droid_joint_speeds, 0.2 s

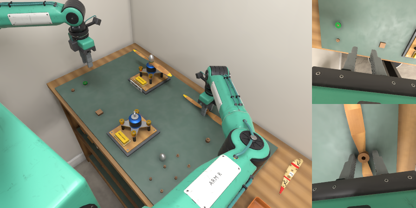R joints 77 13 -87 50 80 -82 -42, 760 -110 24, 0 0 -100, 98 -19 0, 37. L joints 106 66 -102 113 97 -90 -143, 520 358 216, 0 0 -100, -15 -99 0, 29. Torso joints 679. Base. Camera 109 -305 769, 54 40 -74, 61 -79 1

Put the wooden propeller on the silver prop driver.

[0.00, -0.01, 0.00, -0.01, 0.00, -0.01, -0.01, 1.00, 0.00, 0.00, 0.00, 0.00, 0.00, 0.00, 0.00, 0.74, 0.000, 0.000, 0.000, 0.00]
